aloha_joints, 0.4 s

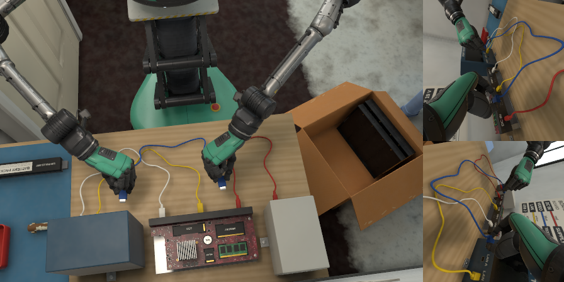R joints 94 57 -93 95 100 -33 -65, 620 -175 103, 58 -3 -81, 12 99 5, 6, tips 14 31 125, 16 59 125, 7 45 63, -10 43 56, -22 42 51. L joints 117 39 -124 96 94 -16 -37, 620 70 107, 59 3 -81, -11 99 -4, 6, tips 13 -31 124, 16 -58 126, 6 -45 63, -10 -43 56, -22 -42 51. Torso joints 227. Base. Camera 883 12 1004, -37 5 -93, 13 99 0
[2.048, 0.679, -2.162, 1.675, 1.632, -0.280, -0.645, 0.06, 0.013, -0.031, 0.124, 0.016, -0.058, 0.126, 0.006, -0.045, 0.063, -0.010, -0.043, 0.056, -0.022, -0.042, 0.051, 1.632, 1.003, -1.627, 1.662, 1.743, -0.567, -1.128, 0.06, 0.014, 0.031, 0.125, 0.016, 0.059, 0.125, 0.007, 0.045, 0.063, -0.010, 0.043, 0.056, -0.022, 0.042, 0.051, 0.227, 0.000, 0.000, 0.000]

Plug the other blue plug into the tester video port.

[1.867, 0.671, -1.948, 1.538, 1.930, -0.396, -1.118, 0.00, 0.021, -0.067, 0.107, 0.023, -0.024, 0.107, 0.006, -0.045, 0.063, -0.011, -0.043, 0.056, -0.021, -0.042, 0.051, 1.568, 0.930, -1.543, 1.524, 1.932, -0.647, -1.410, 0.00, 0.020, 0.065, 0.110, 0.022, 0.028, 0.109, 0.007, 0.045, 0.063, -0.010, 0.043, 0.056, -0.021, 0.042, 0.051, 0.227, 0.000, 0.000, 0.000]
